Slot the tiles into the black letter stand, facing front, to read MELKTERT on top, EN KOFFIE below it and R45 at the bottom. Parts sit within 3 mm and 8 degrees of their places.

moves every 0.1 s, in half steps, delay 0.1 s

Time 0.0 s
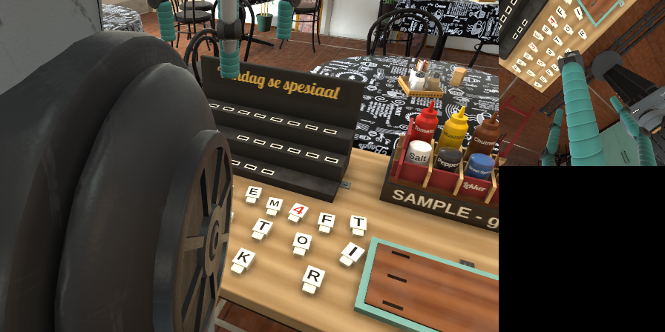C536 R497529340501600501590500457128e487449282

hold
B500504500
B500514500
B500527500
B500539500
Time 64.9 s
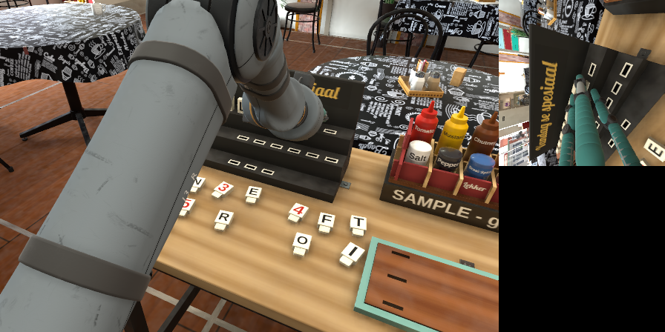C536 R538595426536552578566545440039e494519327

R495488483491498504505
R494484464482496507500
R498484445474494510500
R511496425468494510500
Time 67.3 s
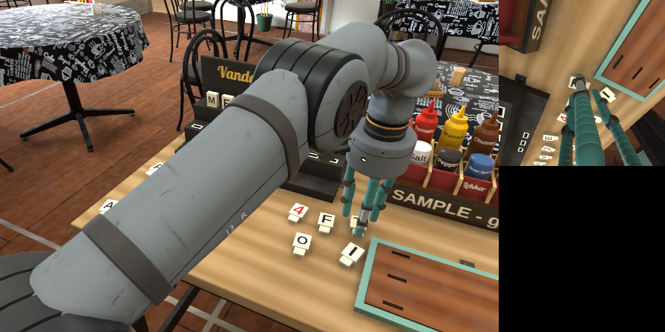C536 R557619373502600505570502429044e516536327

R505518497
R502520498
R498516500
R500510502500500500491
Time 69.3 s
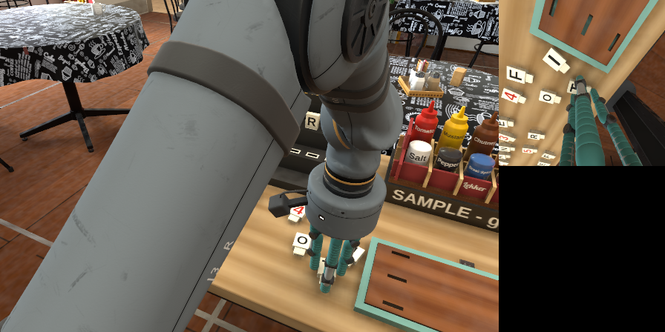C536 R535622342502600506570503429035e507511303

R498512500500500502508
R500504502
hold
R500500500498500500500
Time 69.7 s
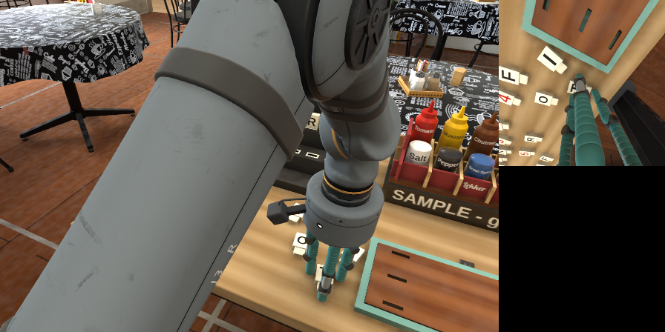C536 R535624342501600505570503429044e507512303

R500496500492500501500
R501494504483500505500
R502494511472500507500
R503494515464500508500
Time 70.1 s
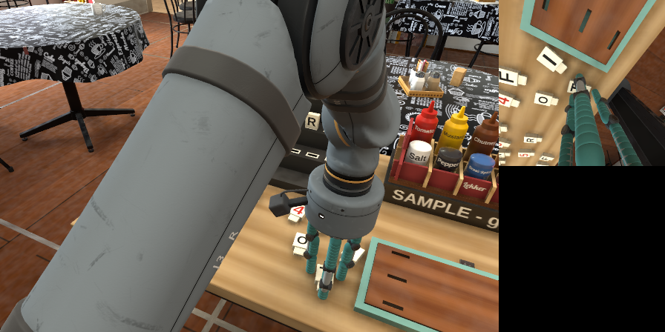C536 R535623343497600493570497429044e508515311

R505496517462500509500
R505498517462500509500
R503500515464498508500
R502502513468498507500
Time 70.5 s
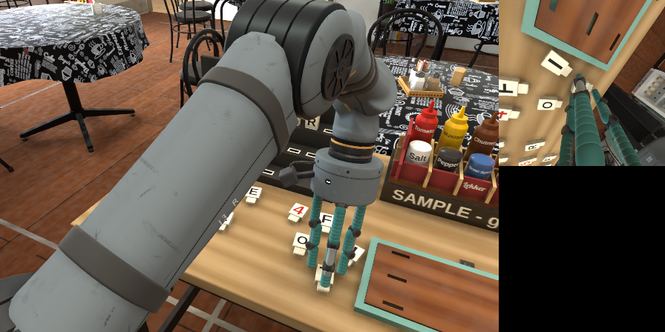C536 R536622347490594466571483432044e510530329

R501502508475500504500
R499502504484500501500
R500502502
hold
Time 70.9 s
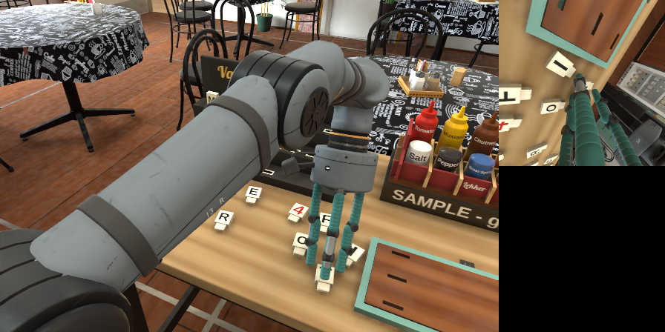C536 R536622348487588455572477434044e509542337

hold
hold
hold
R503498496
R503498494500500500492
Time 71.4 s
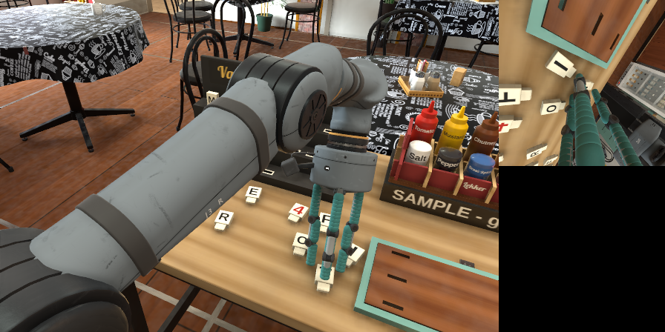C536 R536622348488588455572476435044e509542337

hold
hold
hold
R500498500500500500490
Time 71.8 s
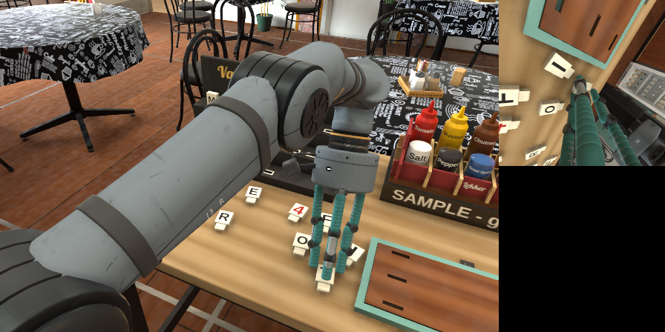C536 R537622347488588455572477435037e509542337

R500490502504500499500
R501476506511500496500
R501458518526502492500
R500442535541506487500
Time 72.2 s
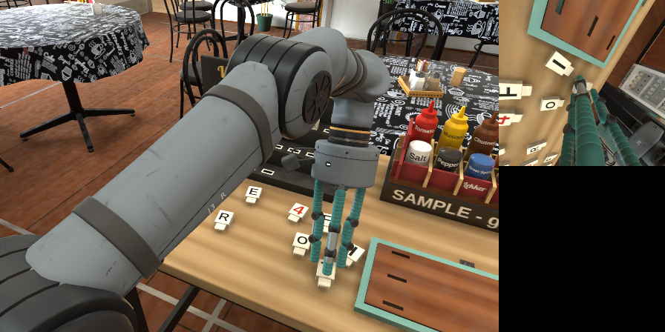C536 R537617349491593463571480433035e508531332

R500428559551508485500
R502422582556506484500e475414426
R505426598556506484500
R507432607556506484500
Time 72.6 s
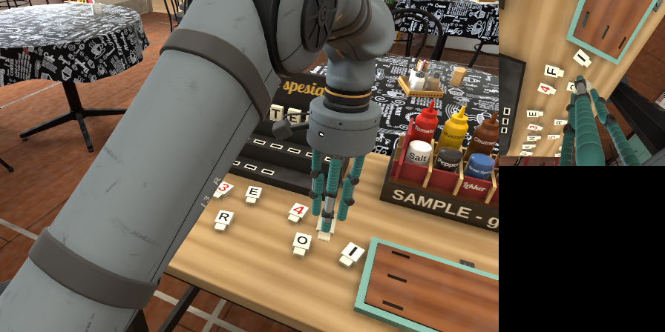C536 R537601366504600502566499425035e503512318

R510436616558506482500
R513442620558506482500
R517450623558506482500
R519458623558506480500
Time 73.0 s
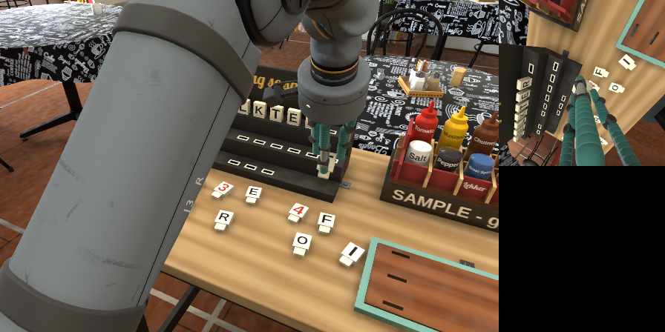C536 R540588391518589542564522426035e498507312

R521470620558506480500
R525484612556504480500
R526500592552504483500
R524512571545504486500
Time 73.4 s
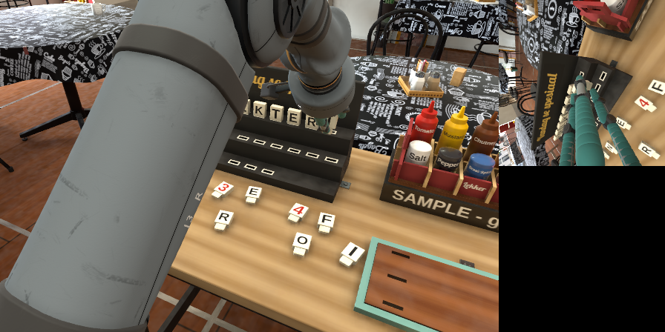C536 R545584415532562572565540436035e499515314

R516516546533502488500
R506516525522502492500
R500516512511500496500
R499514504
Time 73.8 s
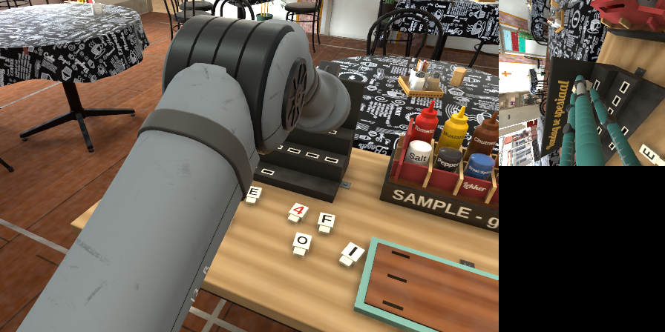C536 R548587421537547580567547442035e499529313

R502510500
hold
hold
hold
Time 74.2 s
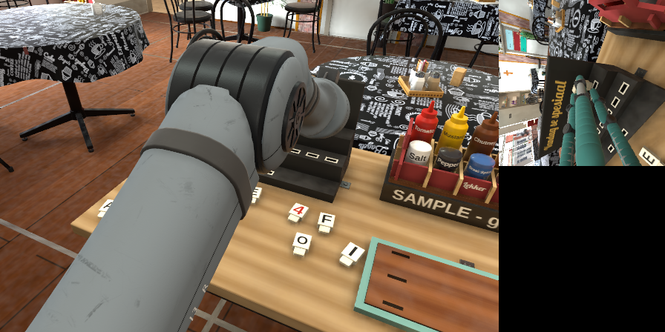C536 R548588421536547581567547443035e499531312

hold
R500510500498500498500
R498518498496500497500e501486516
R498520498498502498500e499488516
R500518498
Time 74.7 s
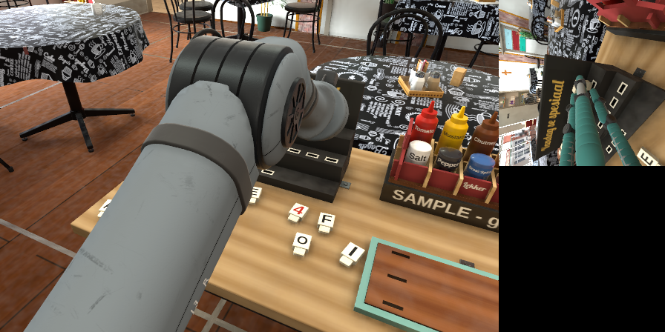C536 R548591421537547580568545442035e499530314

R502520498
R502526498
R502528498
hold
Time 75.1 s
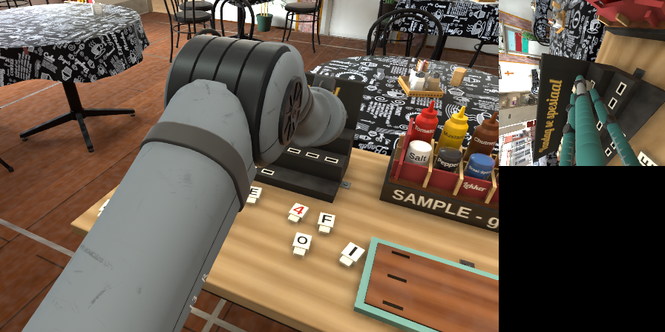C536 R548592421538545581568546443036e499532314

hold
hold
R500518500
R500510500
R500498500
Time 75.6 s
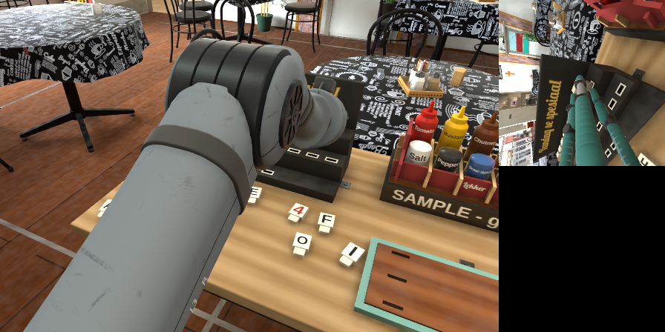C536 R548592421538545581568545443035e499531314

R498486500
R498480500
R500482500
hold
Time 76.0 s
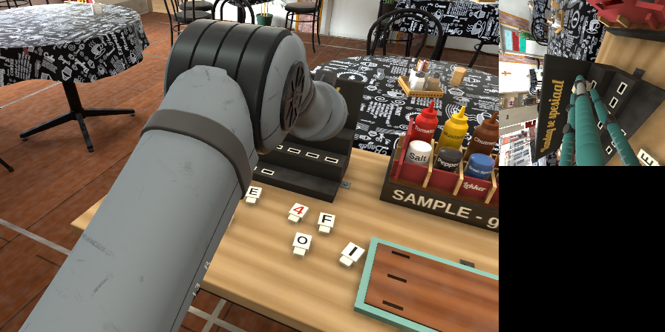C536 R548589421538547580568545442035e499527315

R502502500
hold
hold
hold
